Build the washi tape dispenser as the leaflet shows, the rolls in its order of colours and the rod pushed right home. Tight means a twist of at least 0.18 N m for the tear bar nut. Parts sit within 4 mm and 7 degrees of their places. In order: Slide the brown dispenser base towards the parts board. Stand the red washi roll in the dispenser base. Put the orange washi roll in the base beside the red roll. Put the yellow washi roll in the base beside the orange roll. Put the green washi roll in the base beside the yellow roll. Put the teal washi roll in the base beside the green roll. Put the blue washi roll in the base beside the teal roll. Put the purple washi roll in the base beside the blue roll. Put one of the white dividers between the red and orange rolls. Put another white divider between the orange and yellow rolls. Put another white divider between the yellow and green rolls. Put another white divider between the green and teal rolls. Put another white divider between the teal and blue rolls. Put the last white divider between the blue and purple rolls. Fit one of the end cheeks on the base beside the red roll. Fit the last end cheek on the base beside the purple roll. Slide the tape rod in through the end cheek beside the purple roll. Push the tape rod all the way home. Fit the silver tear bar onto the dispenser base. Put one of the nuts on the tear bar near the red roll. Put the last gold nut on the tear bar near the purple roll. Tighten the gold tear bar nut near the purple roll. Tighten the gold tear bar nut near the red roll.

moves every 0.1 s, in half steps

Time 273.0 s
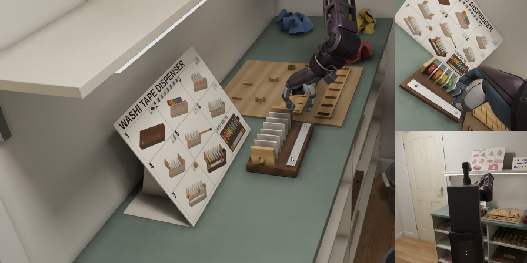C532 R546659517500600505410498544026t512520604i520558605m506558606r491533555l482533550e585581560

B512506481
B522512464
B529515454
B528514455
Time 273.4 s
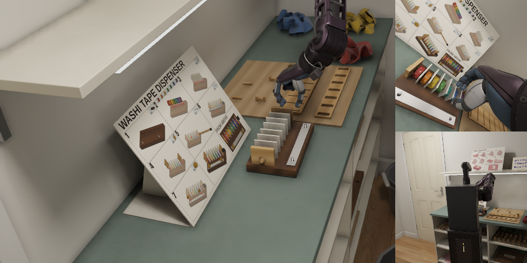C532 R539659525500600505415497552026t512520604i520558605m506558606r491533555l482533550e581581564

B520510467
hold
hold
hold
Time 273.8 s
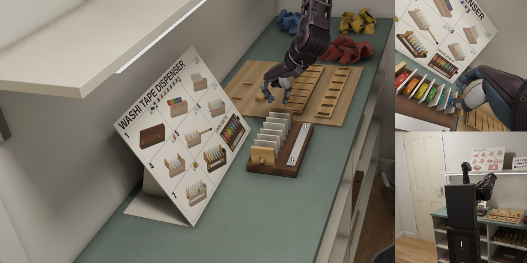C532 R534659530501600505418498557026t512520604i520558605m506558606r491533555l482533550e579581568

hold
hold
hold
hold
